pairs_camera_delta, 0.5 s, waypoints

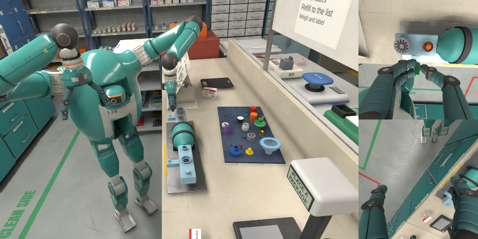R -317 -40 770, 4 84 54, 76 -38 52, 126, tips 0 -75 146, 12 74 147, -12 74 147. L -33 -59 1115, 5 83 55, 5 55 -84, 5, tips 0 12 145, 12 -11 146, -12 -10 146. Base. Camera 694, -5 -84 -54

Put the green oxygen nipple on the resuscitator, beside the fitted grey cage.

R: position x=+0 y=+0 z=+0 | L: position x=-17 y=+5 z=+7 rotation rx=+0.1 ry=+0.0 rz=+0.3 grip=-5 thumb thumb_x=+0 thumb_y=-7 thumb_z=-3 index index_x=+0 index_y=+5 index_z=-2 middle middle_x=+0 middle_y=+5 middle_z=-2
